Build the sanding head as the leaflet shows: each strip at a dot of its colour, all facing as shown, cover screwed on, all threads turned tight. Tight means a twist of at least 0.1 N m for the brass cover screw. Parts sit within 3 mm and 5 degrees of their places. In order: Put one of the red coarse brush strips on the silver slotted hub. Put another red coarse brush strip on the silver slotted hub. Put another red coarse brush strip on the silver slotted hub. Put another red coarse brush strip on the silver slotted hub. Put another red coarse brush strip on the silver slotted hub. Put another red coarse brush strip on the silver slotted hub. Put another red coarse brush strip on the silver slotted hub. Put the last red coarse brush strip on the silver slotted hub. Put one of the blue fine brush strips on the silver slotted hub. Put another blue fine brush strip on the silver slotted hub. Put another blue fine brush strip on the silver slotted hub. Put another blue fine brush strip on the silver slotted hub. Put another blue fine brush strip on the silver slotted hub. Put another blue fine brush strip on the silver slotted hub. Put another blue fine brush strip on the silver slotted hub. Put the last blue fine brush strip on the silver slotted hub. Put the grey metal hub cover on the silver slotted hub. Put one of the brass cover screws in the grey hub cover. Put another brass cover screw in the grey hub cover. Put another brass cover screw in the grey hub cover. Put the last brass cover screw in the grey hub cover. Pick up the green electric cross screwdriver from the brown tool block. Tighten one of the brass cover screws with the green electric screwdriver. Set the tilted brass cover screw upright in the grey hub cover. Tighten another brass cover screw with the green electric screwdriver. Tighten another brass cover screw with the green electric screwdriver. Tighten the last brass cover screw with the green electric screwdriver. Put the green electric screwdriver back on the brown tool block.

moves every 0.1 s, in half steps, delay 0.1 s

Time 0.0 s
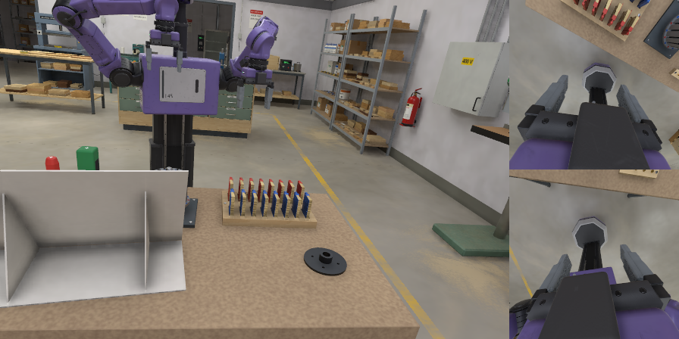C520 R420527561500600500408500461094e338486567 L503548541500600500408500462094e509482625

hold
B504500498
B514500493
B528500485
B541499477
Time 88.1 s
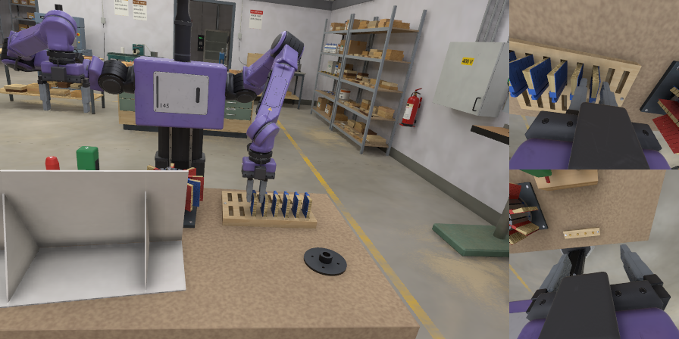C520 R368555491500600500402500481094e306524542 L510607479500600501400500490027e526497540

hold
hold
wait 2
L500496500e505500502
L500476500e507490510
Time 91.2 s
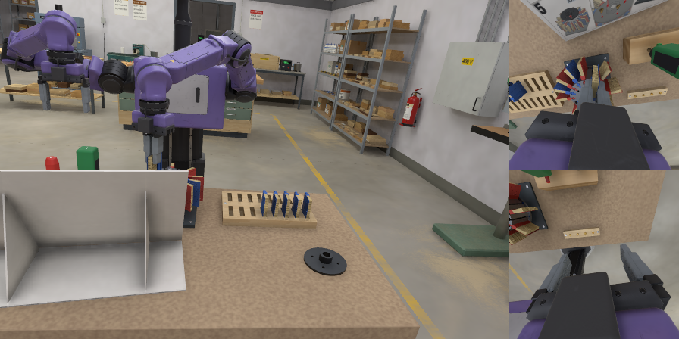C520 R368555491500600500402500481094e306524542 L439576459500600500403500526011e483501528

L502510499
L500518500
L500534500
L501550502
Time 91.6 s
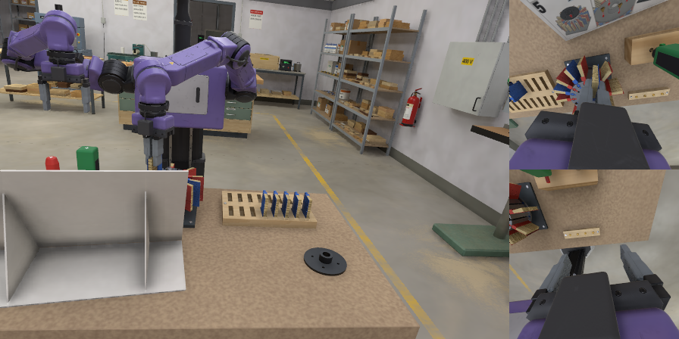C520 R368555491500600500402500481094e306524542 L440578459501600500403501526011e483502528

L500570500
L500580500
L500578500
L500568500
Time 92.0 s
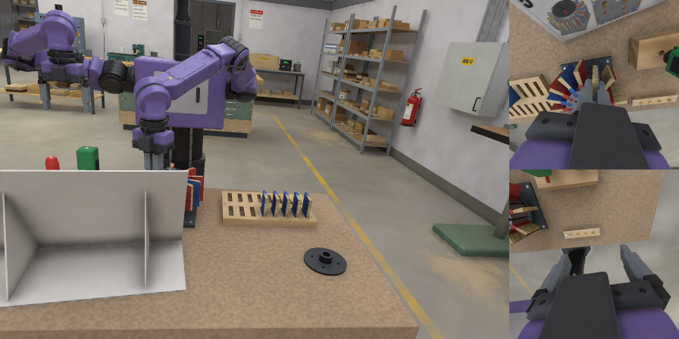C520 R368555491500600500402500481094e306524542 L440589459501600500403501526011e482506526

L500546500
L500528500
hold
hold
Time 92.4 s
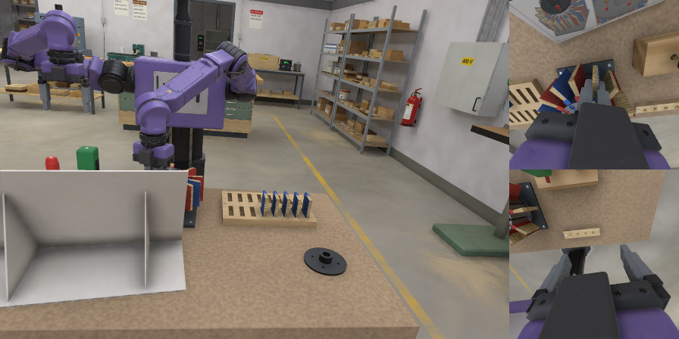C520 R368555491500600500402500481094e306524542 L440597459501600500403501526011e481510524

L500502500
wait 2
L500500500500500500510
L500500500500500500504
hold
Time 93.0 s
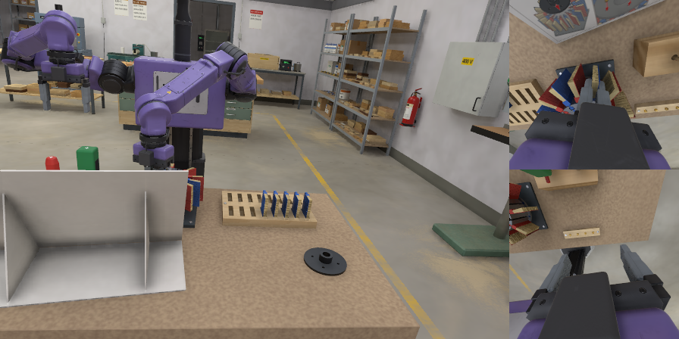C520 R368555491500600500402500481094e306524542 L440597459501600500403501526015e481510524

hold
L500486500
L500464500e509486505
L500440500
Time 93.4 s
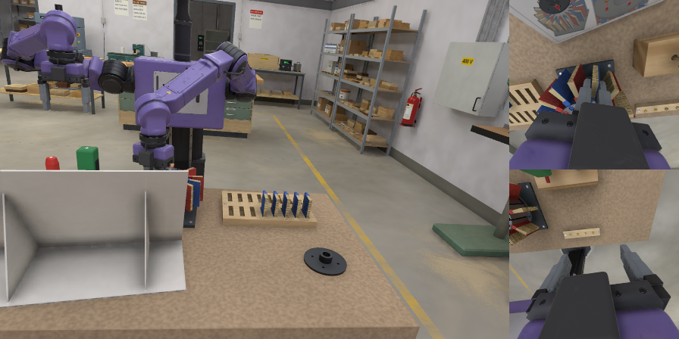C520 R368555491500600500402500481094e306524542 L440597459501600500403501526015e481510524

L501424502
L513430505
L535452510500496500500
L572476518500492500500
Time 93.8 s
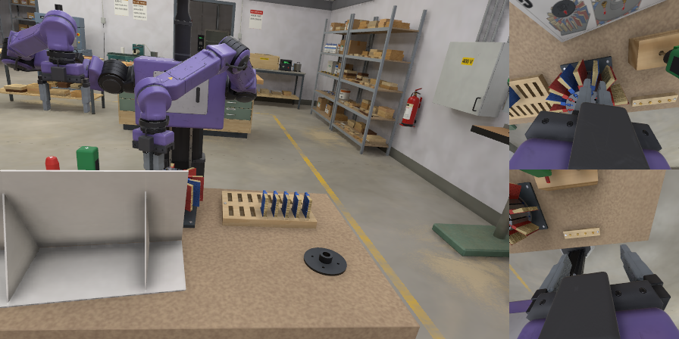C520 R368555491500600500402500481094e306524542 L440586459501600500403501526015e483505526

L611490526500486500500
L646496537502480499512e600444536
L668498545503478501500
L678500548503476501500
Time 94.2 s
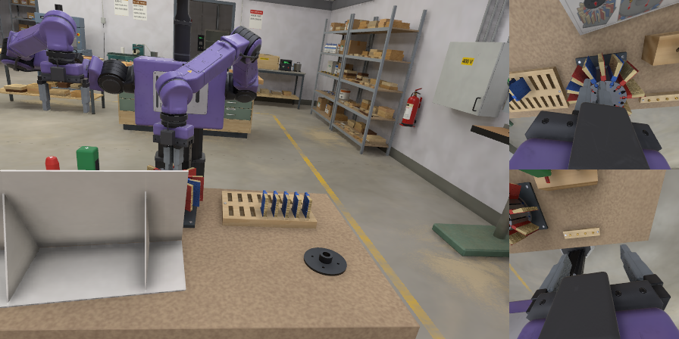C520 R368555491500600500402500481094e306524542 L455583463501600499402501519025e494496530

L683500549503476501500
L683500549502476499500
L683500549502476499500e601480562
L673510547502478499500e594492556
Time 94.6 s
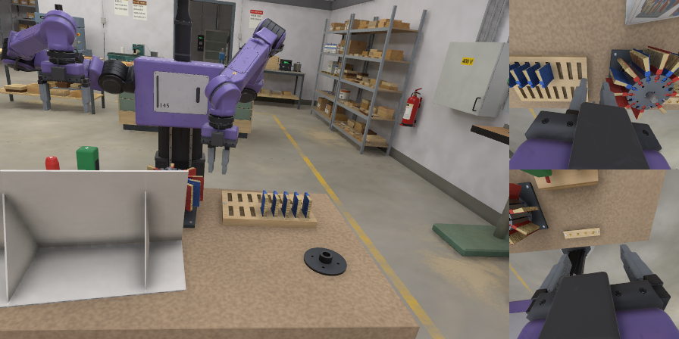C520 R368555491500600500402500481094e306524542 L485583470500600500400500506027e512489540

L658526542502480499500e584506545
L628552534502484499500e564518524
L592582524502488499500e543532498
L555600515501492497500e525540478
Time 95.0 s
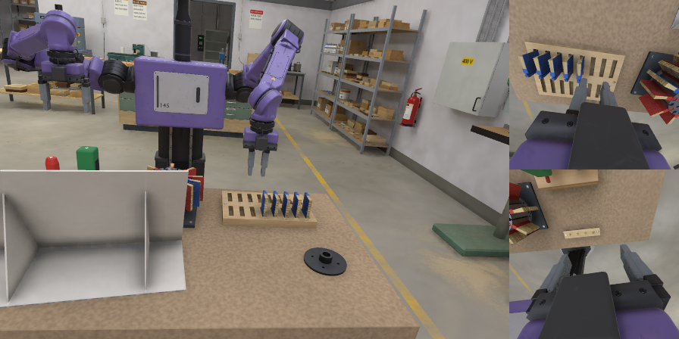C520 R369555491500600500402500481094e306524542 L512586478499600500400499494027e527489548

L527602505
L510586502
L503562501
L501538502
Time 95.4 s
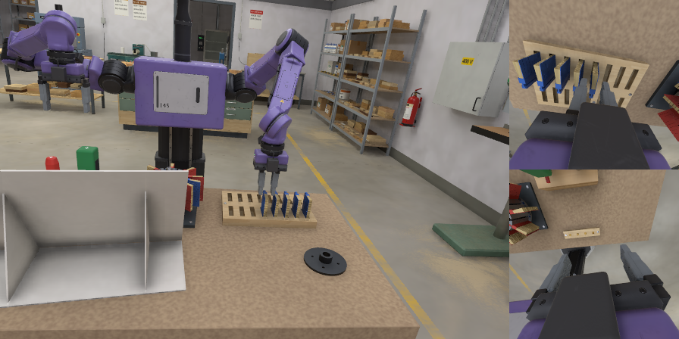C520 R368555491500600500402500481094e306524542 L519602479500600501400500490027e530495544

L500518500
hold
hold
hold
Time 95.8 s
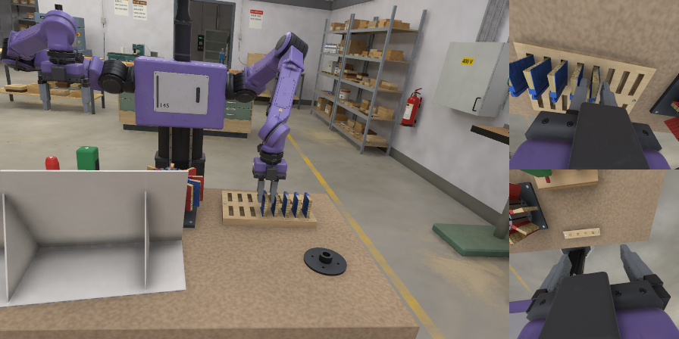C520 R368555491500600500402500481094e306524542 L519607479500600501400501490027e530498542

L500500500500500500473
hold
hold
hold
L500486500
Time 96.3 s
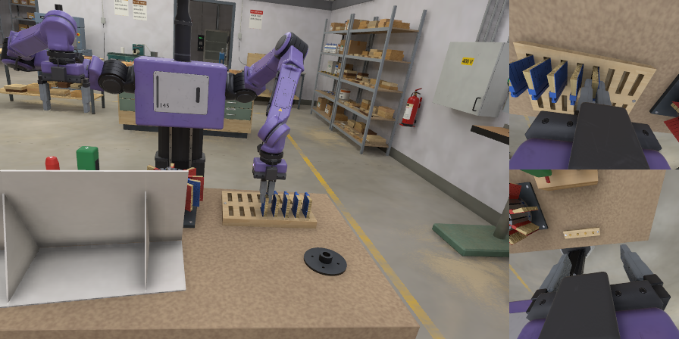C520 R368555491500600500402500481094e306524542 L519607479500600501400501490011e530498542

L500462500
L500420500
L498374501
L482344499501506502500e496442559
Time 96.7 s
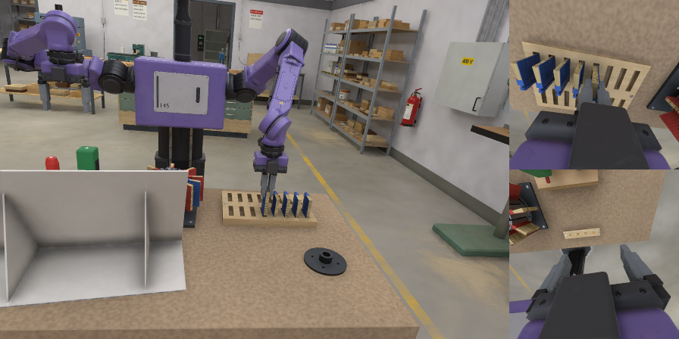C520 R369555491500600500402500481094e306524542 L519600479501600500400501490011e529495544

L454336497501516502500e486446552
L415358492502530499500e472458530
L374394485502546499500e452470502
L340434481502558499500e437484474
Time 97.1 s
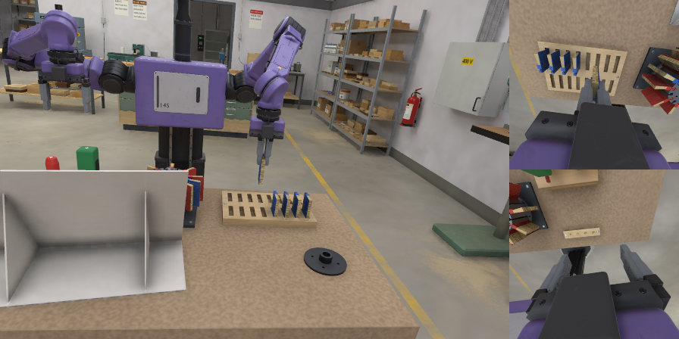C520 R369555491500600500402500481094e306524542 L511574479500600500400500500011e528486553

L318468477501564502500e428498454
L309488477501568502500e421510443
L307498478499568503500e417520439
L307500478499570503500e410528438
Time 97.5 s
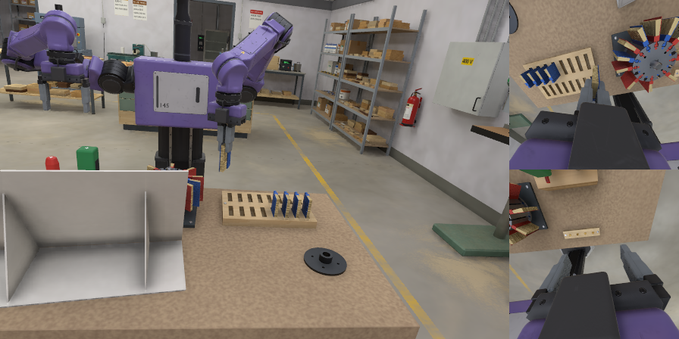C520 R368555491500600500402500481094e306524542 L481568474501600501407501536011e516484547

L307502478499570503500e402536439
L310502479499568503500e396546442
L315502479499566503500e393554448
L338512482499556503500e400558455
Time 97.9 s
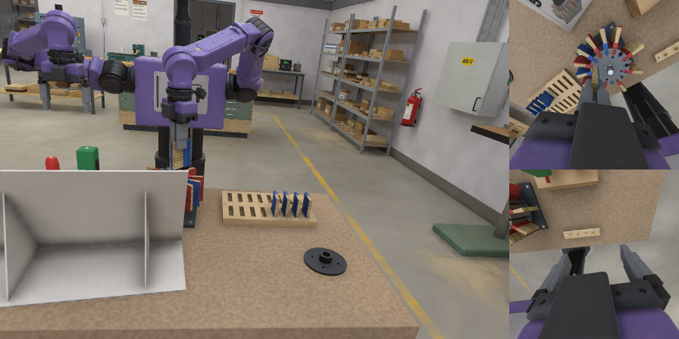C520 R368555491500600500402500481094e306524542 L450568471501600501428500570011e500490536

L371528486499546503500
L413540491499532503500
L452540496
L480530496
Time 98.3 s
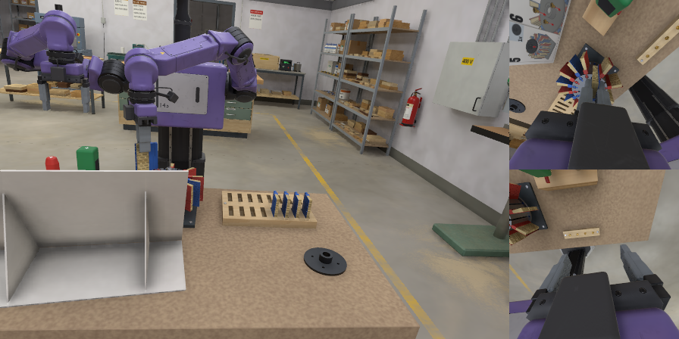C520 R368555491500600500402500481094e306524542 L429573468501600501448499586011e485499529

L495518498498502501500
hold
hold
hold
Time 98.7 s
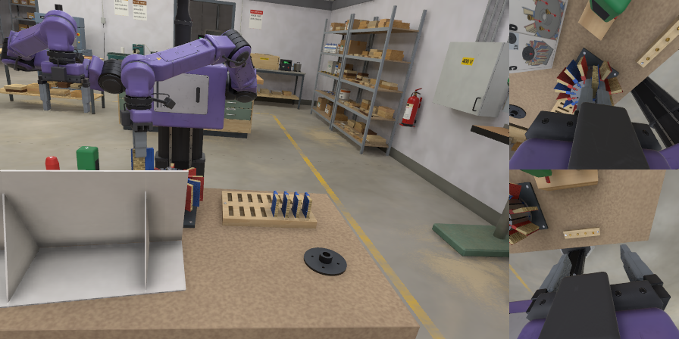C520 R368555491500600500402500481094e306524542 L427576468500600500450500587011e483501528

hold
L502500499
L502504499
L502510499
L500518500
L501534502
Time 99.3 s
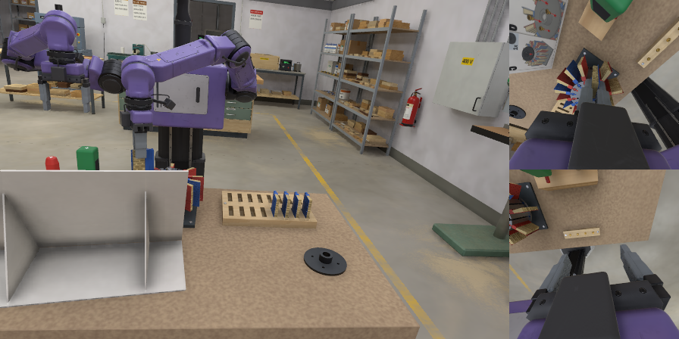C520 R368555491500600500402500481094e306524542 L427577468500600500450500587011e483502528

L501550502
L500570500
L500580500
L500578500
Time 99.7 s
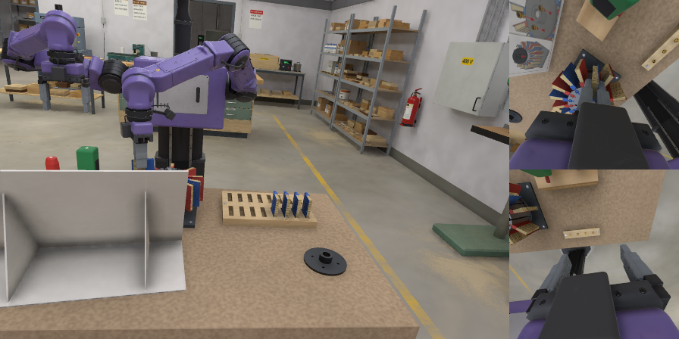C520 R369555491500600500402500481094e306524542 L428585468500600500450500587011e482504527

L500566500
L500546500
L500528500
hold
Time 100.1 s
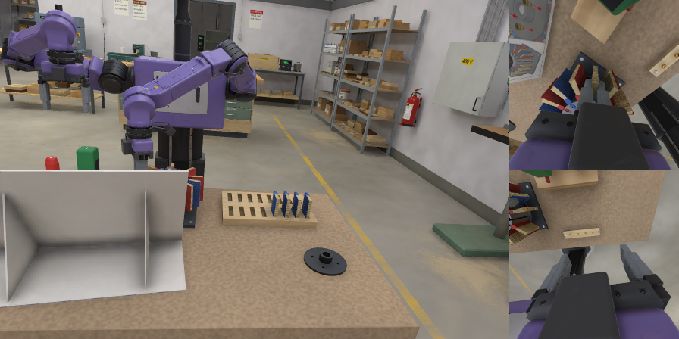C520 R368555491500600500402500481094e306524542 L428596468500600500450500587011e481509525

hold
hold
hold
L500500500500500500510
L500500500500500500504
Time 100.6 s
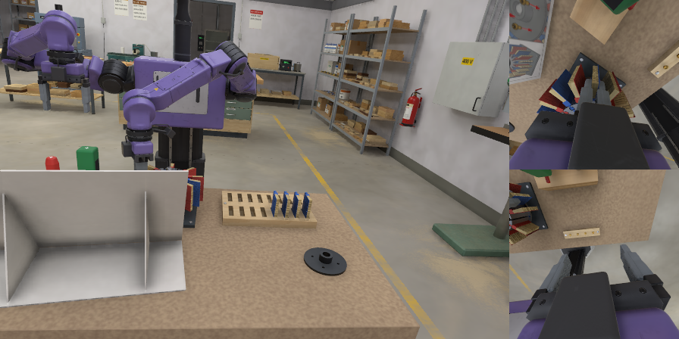C520 R368555491500600500402500481094e306524542 L428597468500600500450500587011e481510524

hold
hold
L500486500e507498501
L500464500
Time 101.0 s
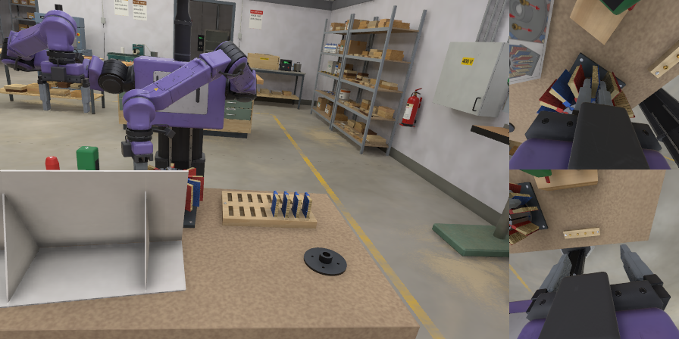C520 R368555491500600500402500481094e306524542 L428597468500600500450500587015e481510524

L500440500
L501422502
L515430504500496500500
L537452505500488500500
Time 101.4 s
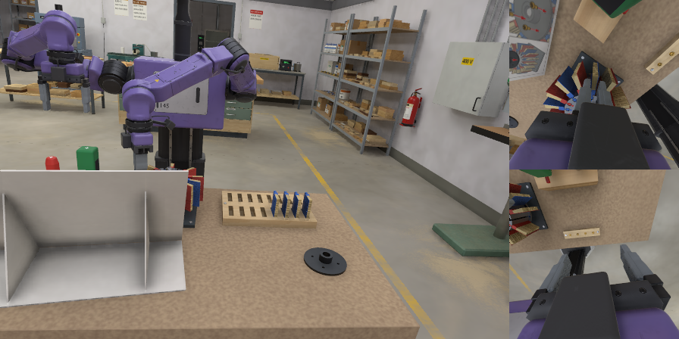C520 R368555491500600500402500481094e306524542 L428589468500600500450500587015e482506526

L577476509500476500500
L620492513500462500500e582452522
L655496517500450500512e603446532
L677500523502442499500e611448542
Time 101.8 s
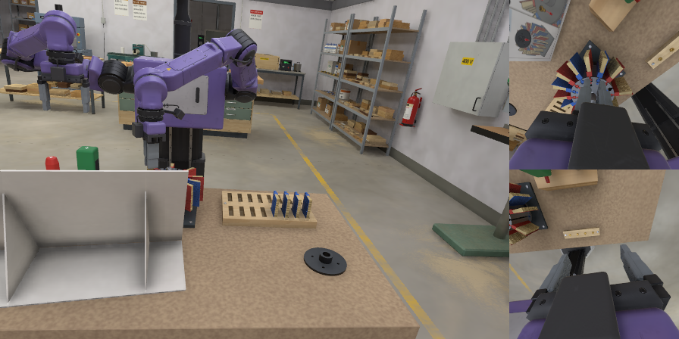C520 R368555491500600500402500481094e306524542 L438583469500600499440501580015e490499529

L687500525502438499500e606454550
L690500526502436499500e602462555
L689500524502436499500e596470557
L691500523502436499500
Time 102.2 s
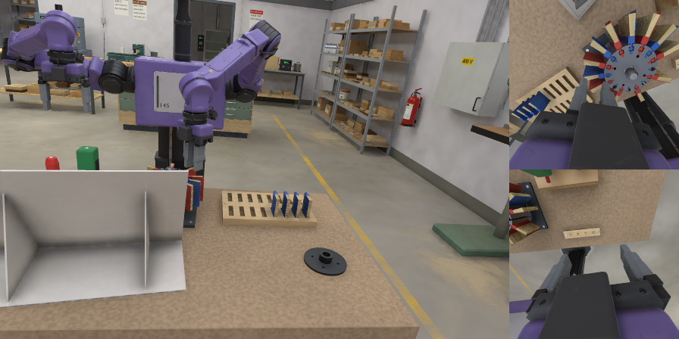C520 R369555491500600500402500481094e306524542 L468583473500600499417500556027e508491537

L691500523502436499500
L691500523502436499500
L682508523502440499500e570500547
L668524522502446499500e562512535
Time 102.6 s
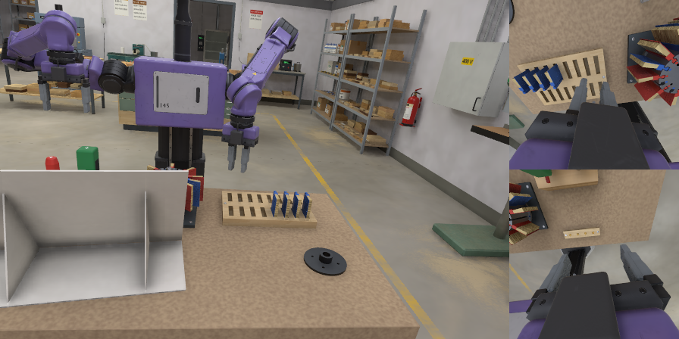C520 R368555491500600500402500481094e306524542 L499583477500600500402500522027e522487547

L638550518502456499500e550524514
L602580513501466497500e535534491
L562600507501480497500
L530604504
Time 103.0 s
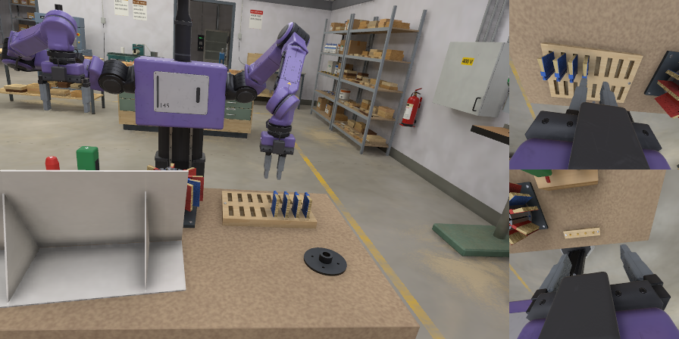C520 R369555491500600500402500481094e306524542 L523589480499600501400499495027e532490551

L512590501499496498500
L503566501
L500540500
L500520500
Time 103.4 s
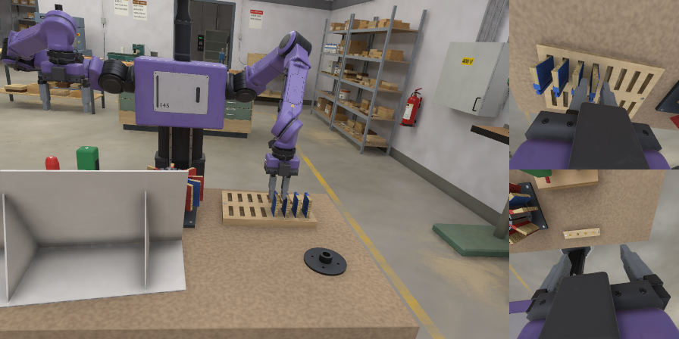C520 R368555491500600500402500481094e306524542 L527605480500600501401500490027e533497545

hold
hold
hold
L500500500500500500473
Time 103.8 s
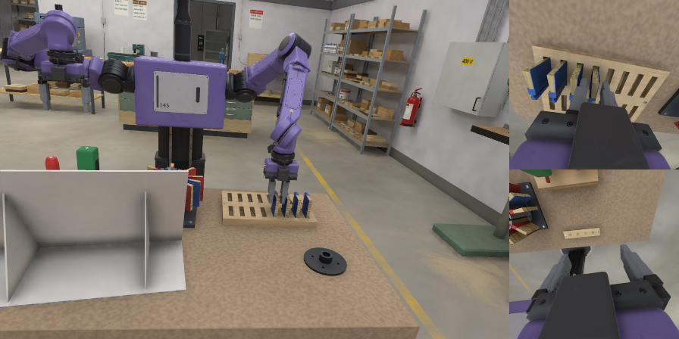C520 R368555491500600500402500481094e306524542 L527607480500600500401500490027e533498544

hold
hold
hold
L500496500
L500476500
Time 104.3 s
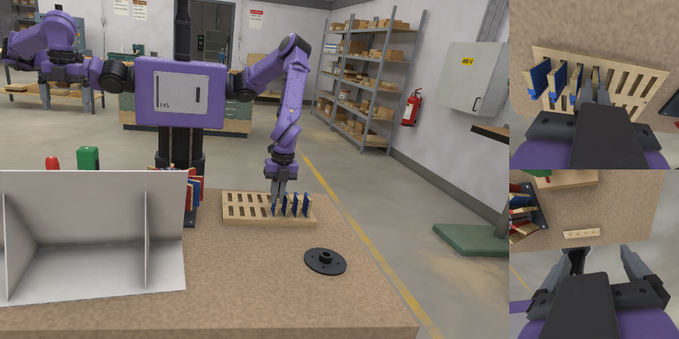C520 R368555491500600500402500481094e306524542 L527607480500600500401500490011e533498544

L500448500
L500402500e502460543
L496362502500504500500e500448557
L475342503500514500500e492442561
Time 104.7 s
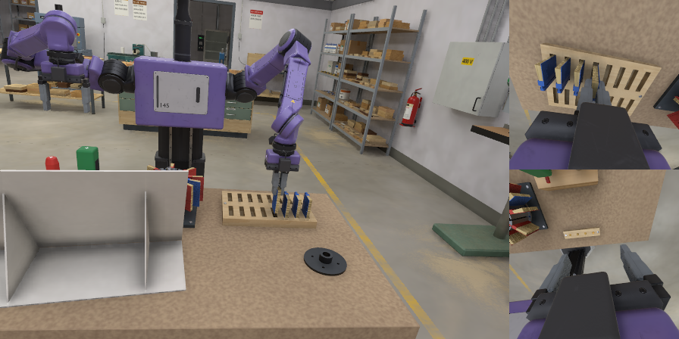C520 R369555491500600500402500481094e306524542 L527597480500600500401500490011e533494547

L446344503502528499500e482446552
L403374505502552499500
L367406503502572499500
L338446506502590499500
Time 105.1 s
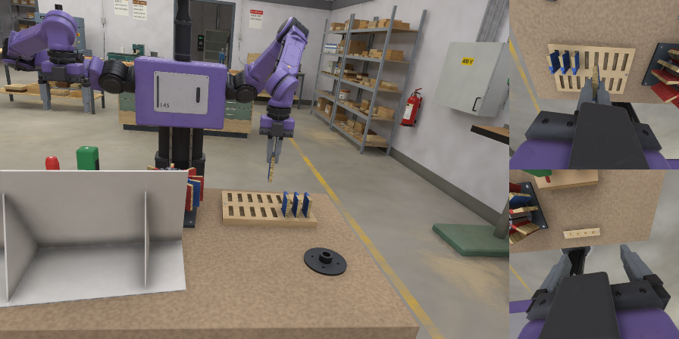C520 R369555491500600500402500481094e306524542 L517573481500600500400500509011e531485556

L323474506501598502500
L316492507501600502500e456504456
L314498508501602502500e452512447
L314500508501602502500e442518441
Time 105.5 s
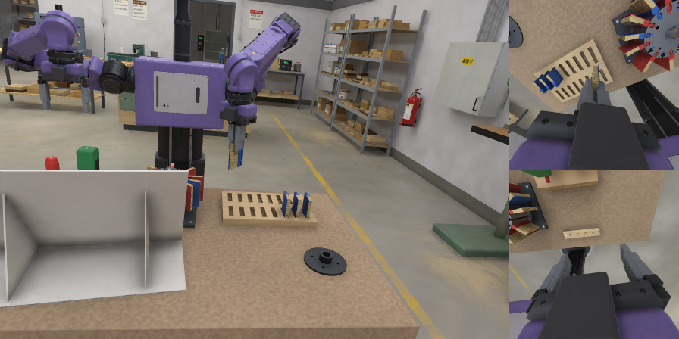C520 R368555491500600500402500481094e306524542 L489568481501600500420501560011e523483553

L312500507501602502500e432522438
L312502507499602503500e423528436
L312500507499602503500e414534436
L321502507499598503500e409538440
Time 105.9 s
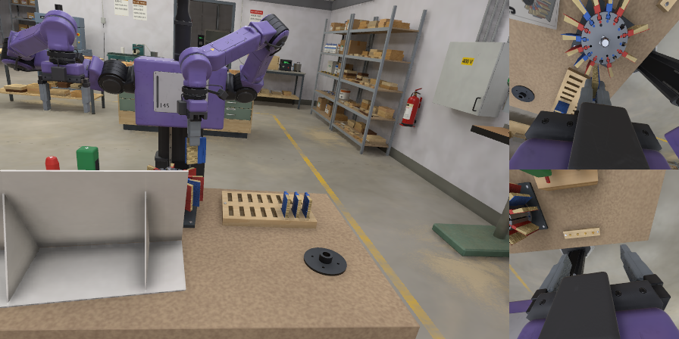C520 R368555491500600500402500481094e306524542 L458568482501600500466500594011e512486543

L332506508499590503500e409544445
L365520507499574503500
L397536505499556503500
L439540501499534503500
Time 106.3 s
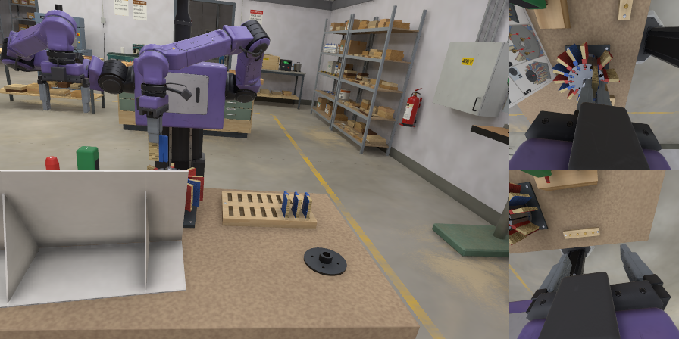C520 R368555491500600500402500481094e306524542 L432570483501600500515500599011e497493533

L470536501
L489522501501506502500
hold
L500504500
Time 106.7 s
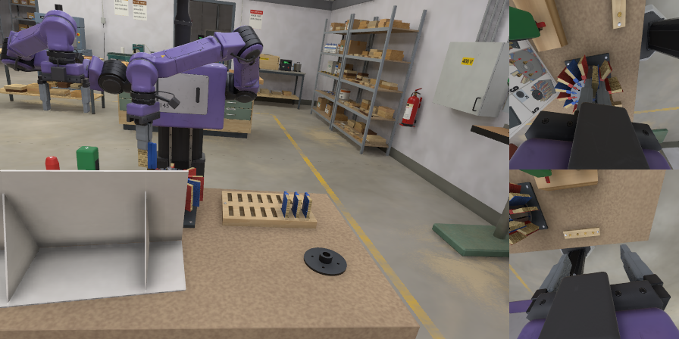C520 R368555491500600500402500481094e306524542 L426575483500600500526500597011e492497530

hold
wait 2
L500502500498500501500
L500504500
L500510500
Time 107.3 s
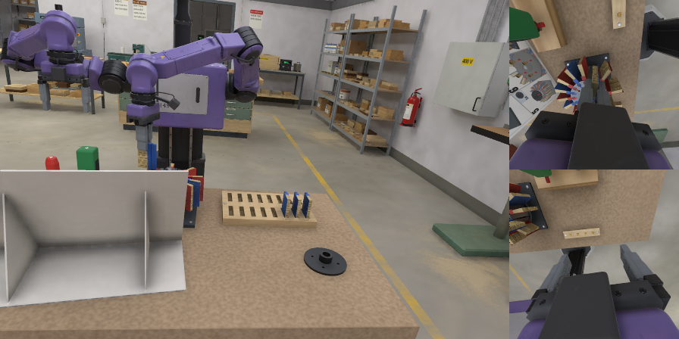C520 R368555491500600500402500481094e306524542 L426576483500600500526500597011e492498530

L500518500
L501534502
L501550502
L500570500
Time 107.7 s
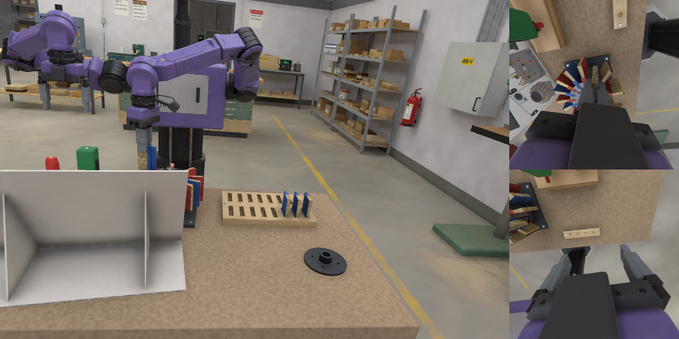C520 R368555491500600500402500481094e306524542 L426578483500600500526500597011e492498529

L500582500
L500580500
L500566500e494532483
L500546500
